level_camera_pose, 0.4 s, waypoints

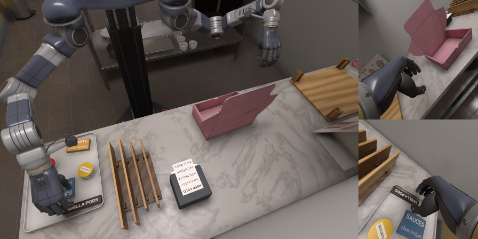R -338 647 131, 0 100 1, 34 1 -94, 38, tips 15 20 124, 21 73 125, 4 73 125, -12 74 122, -27 76 109. L 383 559 695, 0 99 -17, 1 17 99, 42, tips 15 -18 124, 21 -75 126, 4 -76 125, -13 -76 122, -27 -78 109. Base. Camera 1567, 2 83 55, 100 -3 0
R415662283500600501534501406038t500500500i500500500m500500500r500500500l500500500 L596640424500599483501517599042t500500500i500500500m500500500r500500500l500500500 B500500500

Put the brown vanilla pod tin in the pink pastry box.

R421671281501600498534498406039m500500501 L596640424500599483501517599041t500499500i500499499m500501501r500499500
